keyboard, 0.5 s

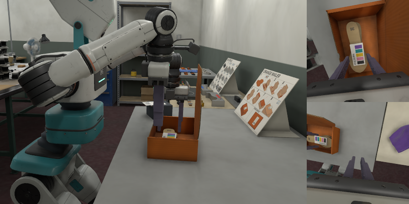R 19 216 740, 1 98 17, -8 17 -98, 21. L 71 342 1050, 0 100 0, 99 0 -11, 67. Base. Camera 421, 1 22 97, 100 -2 0

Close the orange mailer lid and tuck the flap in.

R> r26 L> r27 w1
